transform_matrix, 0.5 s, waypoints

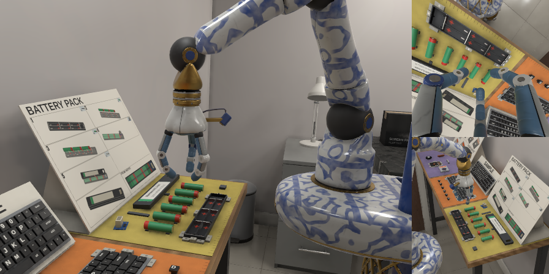R 434 218 124, 0 0 -100, 5 100 0, 45, tips 0 -33 147, 25 15 147, -25 14 147. Camera 256 968 378, 17 -96 -22, -98 -18 3
matrix: -0.999 0.054 -0.003 0.434 0.054 0.999 -0.004 0.218 0.003 -0.004 -1.000 0.124; gripper: 0.045; thumb: 0.000 -0.033 0.147; index: 0.025 0.015 0.147; middle: -0.025 0.014 0.147

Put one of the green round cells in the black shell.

matrix: -0.999 0.053 0.004 0.442 0.053 0.999 0.005 0.242 -0.003 0.006 -1.000 0.110; gripper: 0.041; thumb: 0.000 -0.028 0.146; index: 0.024 0.014 0.147; middle: -0.024 0.014 0.147
